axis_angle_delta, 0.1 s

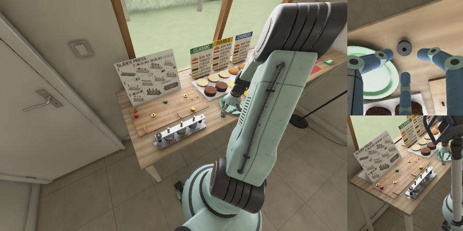R 268 -361 62, -1 1 -100, 76 65 0, 43, tips 0 -29 147, 26 15 147, -25 15 147. Base. Head -30 55. Camera 34 173 670, 50 -29 -82, -50 -87 0

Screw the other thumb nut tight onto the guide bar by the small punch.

position: 0.0 0.0 -0.1; rotation: -0.40 -0.92 -0.03 0.4; gripper: 4.3; index: 0.0 0.0 0.0; middle: 0.0 0.1 0.0
base: 0.0 0.0 0.0
